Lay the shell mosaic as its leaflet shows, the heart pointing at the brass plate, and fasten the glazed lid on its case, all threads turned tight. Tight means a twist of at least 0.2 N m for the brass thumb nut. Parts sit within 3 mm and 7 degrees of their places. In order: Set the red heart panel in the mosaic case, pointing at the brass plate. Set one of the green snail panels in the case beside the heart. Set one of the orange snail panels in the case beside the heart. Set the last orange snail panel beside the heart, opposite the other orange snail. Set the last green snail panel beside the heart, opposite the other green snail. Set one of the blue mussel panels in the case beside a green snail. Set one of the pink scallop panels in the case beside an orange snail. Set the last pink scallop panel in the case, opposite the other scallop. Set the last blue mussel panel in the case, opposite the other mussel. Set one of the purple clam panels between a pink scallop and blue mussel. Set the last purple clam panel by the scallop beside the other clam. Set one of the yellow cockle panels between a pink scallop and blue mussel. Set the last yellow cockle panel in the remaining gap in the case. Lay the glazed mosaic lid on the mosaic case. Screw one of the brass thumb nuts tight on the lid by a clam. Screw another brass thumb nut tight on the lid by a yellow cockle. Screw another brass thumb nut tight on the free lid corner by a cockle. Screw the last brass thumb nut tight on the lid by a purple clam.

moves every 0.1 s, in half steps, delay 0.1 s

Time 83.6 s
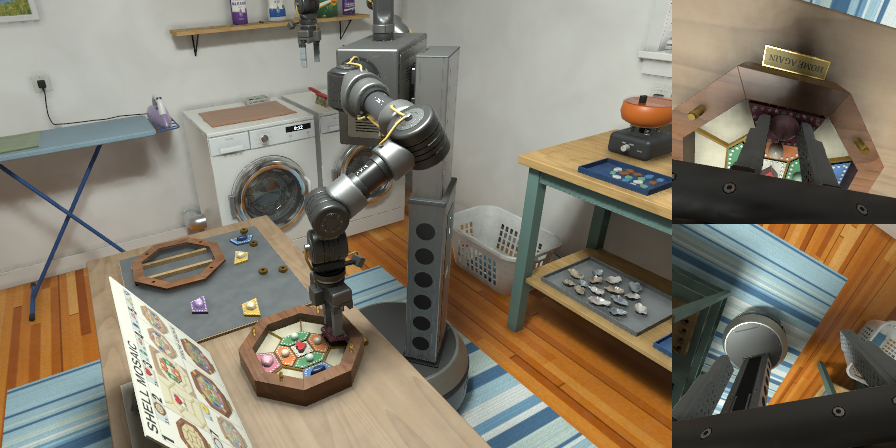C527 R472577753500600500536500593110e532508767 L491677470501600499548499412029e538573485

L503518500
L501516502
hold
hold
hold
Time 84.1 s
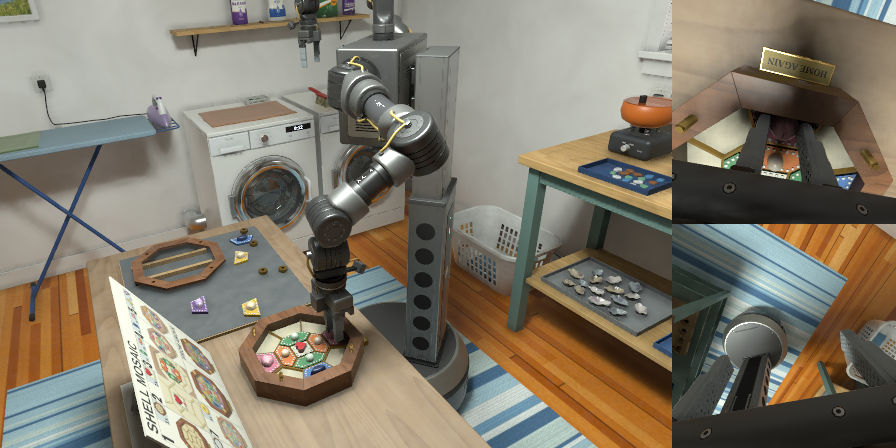C527 R472577753500600500536500593110e532508767 L491680470501600499548499412029e538576486

hold
L500504500500500500510
L500504500500500500508
hold
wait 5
L500482500
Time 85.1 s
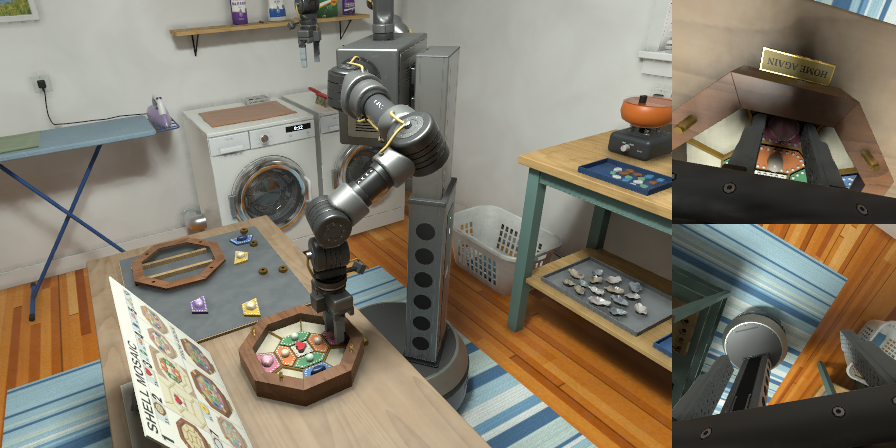C527 R472577753500600500536500593110e532508767 L491680470501600499548499412037e538576486

L500458500500502500513
L495428507500512500500
L487414519500522500500
L464436553500532500500
L440472584500538500500e468484488
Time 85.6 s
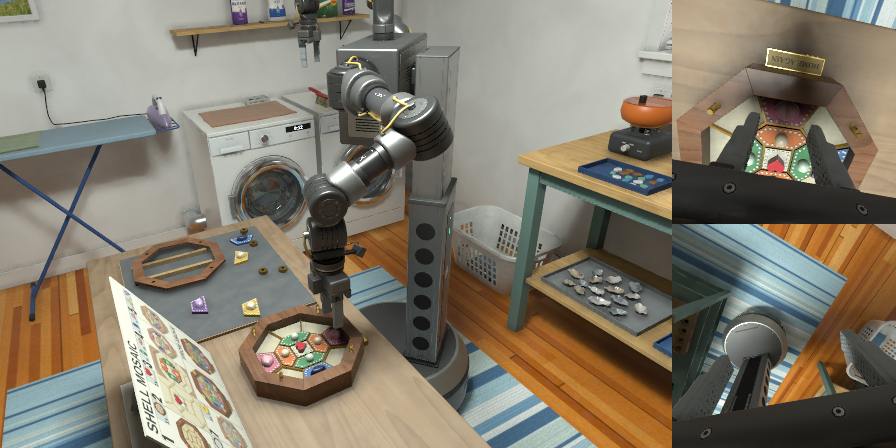C527 R472577753500600500536500593110e532508767 L490667471501600499541499409050e539566486

L425498603500542500500e442508479
L423508604502542499500
L425510605502542499500
L425510608503542500500
L426508610501542502500e378516487
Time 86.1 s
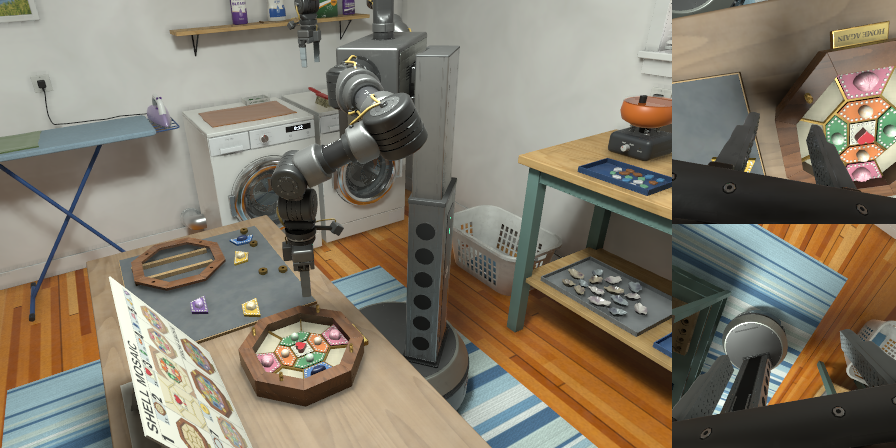C527 R472577753500600500536500593110e532507768 L475664493501600499510498401050e523566481

L426508607500542500500e362516493
L425510605502542499500e346514507
L425510605502542499500
L426510607503540500500
L429508607501540502500
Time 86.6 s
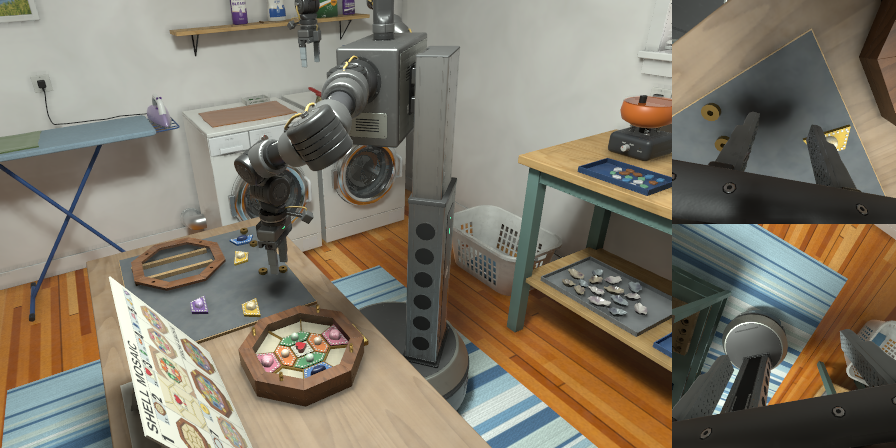C527 R472577753500600500536500593110e532507767 L456665521501600499472499404050e485569481

L432508610500542500500
L436508615500542500500
L440508616503542500500
L444510615503540500500e378498604
L444512618502542499500
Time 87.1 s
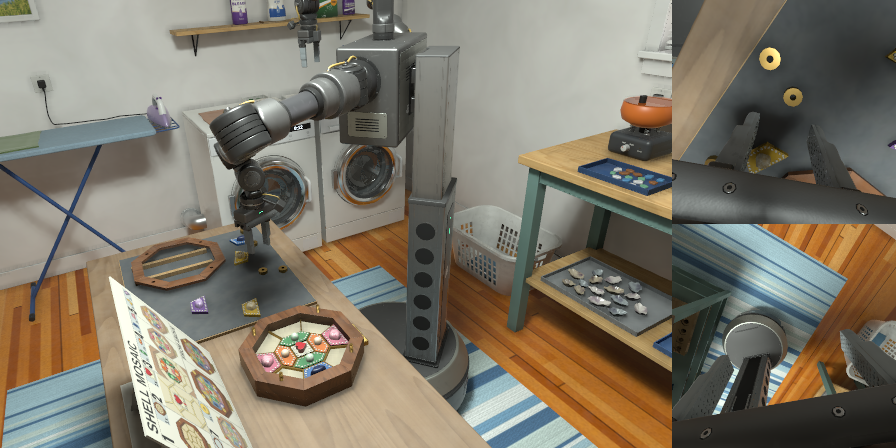C527 R472577753500600500536500593110e532507768 L439667550500600499439499420050e445571500

L441514615500540500500
L444518610500540500500
L448520601501538502500
L454518588501532502500
L463516570501524502500
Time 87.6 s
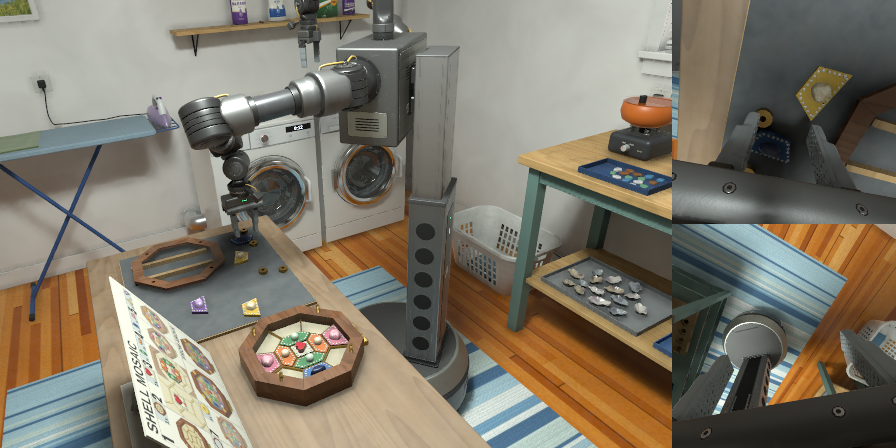C527 R472577753500600500536500593110e532507768 L424671579500600499415500447050e421573529

L474512549501516502500
L482508531501510502500
L492504515
hold
hold
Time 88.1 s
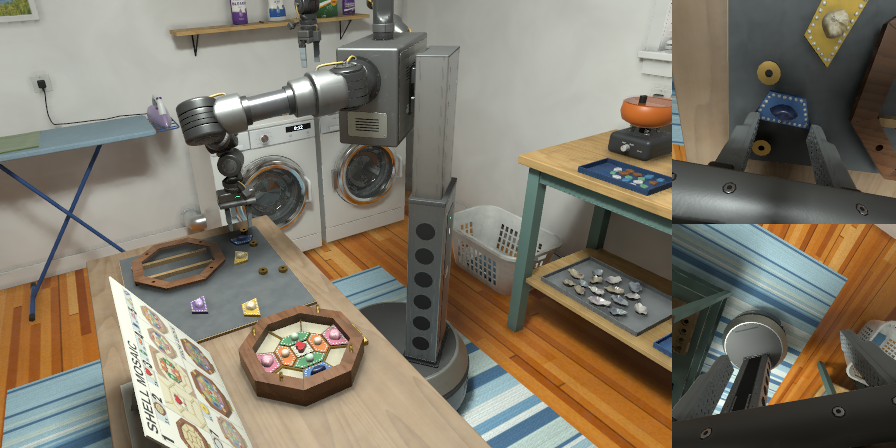C527 R472577753500600500536500593110e532507768 L417673594500600500407500463050e416575541

hold
L500516500
L500530500e498506507
L499540498
L497540500
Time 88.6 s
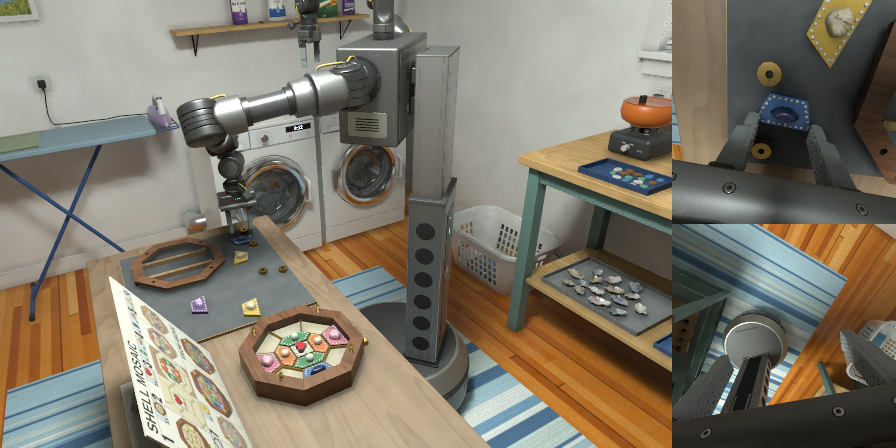C527 R472577753500600500536500593110e532507768 L417675594500600500407500462050e416576542

L500536500
L500526500
L500514500
hold
hold
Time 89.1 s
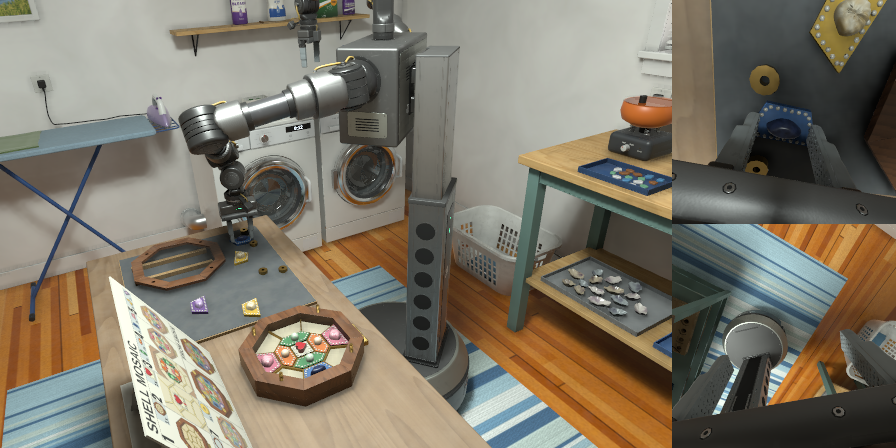C527 R472577753500600500536500593110e532507768 L417683594500600500407500462050e416581543

L500502500502500499460
L500502500502500499460
L500502500500500500460
L500502500500500500465
hold
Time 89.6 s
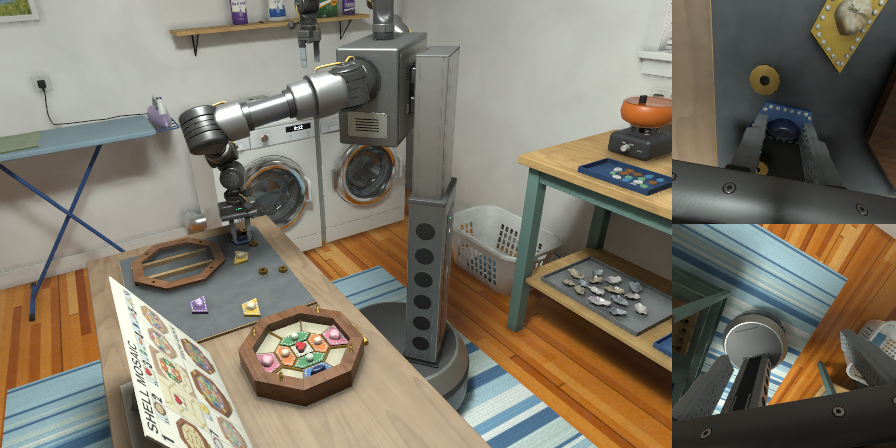C527 R472577753500600500536500593110e532507768 L417683594500600500407500462034e416581543

hold
L500480500
L502456496
L507428483
L515418466499498498500
L529438430e531448423
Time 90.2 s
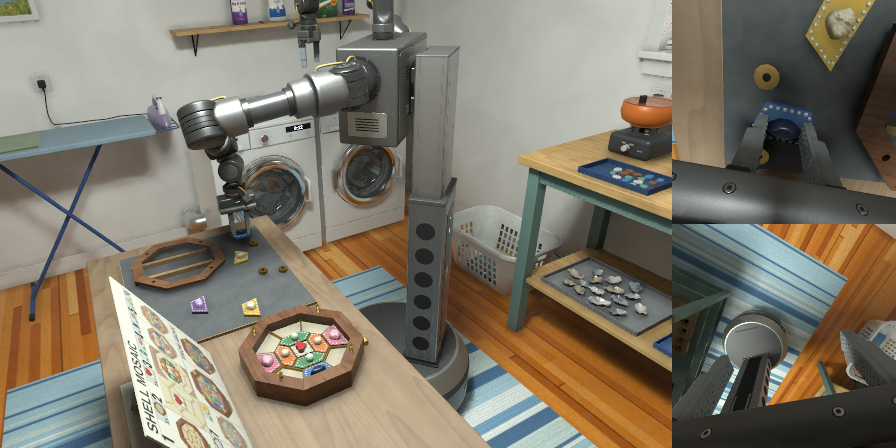C527 R472577753500600500536500593110e532507768 L417677593500600501407500462033e417575540

L544470395499496498500
L554492376
L554496373500496500500
L552496375
L552496377500496500500
